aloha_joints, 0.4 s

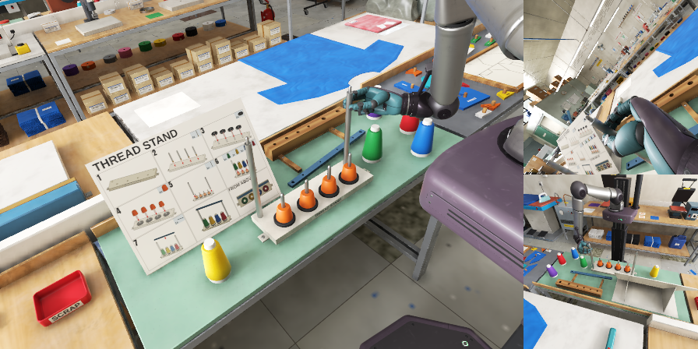R joints 23 76 -10 95 -73 -97 101, 524 -16 222, 7 100 0, 100 -7 0, 9, tips 14 35 124, 22 59 126, 7 59 126, -10 42 56, -22 42 51. Torso joints 845. Base. Camera -110 528 690, 71 -29 -64, -46 -88 -11
[0.409, 1.321, -0.181, 1.663, -1.282, -1.700, 1.771, 0.10, 0.014, 0.035, 0.124, 0.022, 0.059, 0.126, 0.007, 0.059, 0.126, -0.010, 0.042, 0.056, -0.022, 0.042, 0.051, 0.845, 0.000, 0.000, 0.000]

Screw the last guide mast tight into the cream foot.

[0.453, 1.292, -0.045, 1.952, -0.903, -1.665, 1.514, 0.00, 0.019, 0.065, 0.110, 0.021, 0.039, 0.117, 0.005, 0.044, 0.118, -0.011, 0.042, 0.056, -0.022, 0.042, 0.051, 0.845, 0.000, 0.000, 0.000]
